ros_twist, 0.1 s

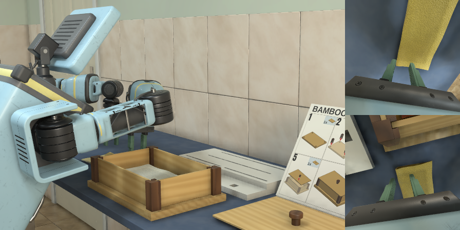R 507 76 65, -10 -2 -100, -100 0 10, 38. L 509 276 66, -8 -1 -100, -100 0 8, 35. Base. Camera -398 -1456 503, 56 81 -17, 82 -57 -2

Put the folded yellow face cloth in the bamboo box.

right_twist: {linear: {x: 0.006, y: 0.003, z: -0.023}, angular: {x: 0.00, y: 0.00, z: 0.00}}
right_gripper: {position: 0.038}
left_twist: {linear: {x: 0.003, y: 0.006, z: -0.016}, angular: {x: 0.00, y: 0.00, z: 0.00}}
left_gripper: {position: 0.035}
cmd_vel: {linear: {x: 0.000, y: 0.000}, angular: {z: 0.00}}
